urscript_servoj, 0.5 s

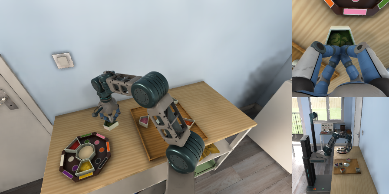R joints 31 -65 31 84 1 66 32, 570 152 111, 0 -1 -100, 100 1 0, 2, tips 0 -11 155, 11 0 156, 0 10 157, -10 0 156. Torso joints 542. Base. Camera 20 134 723, 71 -26 -65, -34 -94 0
servoj([0.5496, -1.1310, 0.5420, 1.4597, 0.0152, 1.1471, 0.5577])
rq_move(252)
set_thumb([0.000, -0.011, 0.155])
set_index([0.011, 0.000, 0.156])
set_middle([0.000, 0.010, 0.157])
set_ring([-0.010, 0.000, 0.156])
set_torso([0.542])
set_base([0.000, 0.000, 0.0000])

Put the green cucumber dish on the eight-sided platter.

servoj([0.3052, -1.0731, 0.7379, 1.1648, 0.0133, 1.2426, 0.1490])
rq_move(255)
set_thumb([0.000, 0.015, 0.137])
set_index([-0.029, 0.000, 0.121])
set_middle([0.000, -0.031, 0.121])
set_ring([0.030, 0.000, 0.121])
set_base([0.000, 0.000, 0.0004])
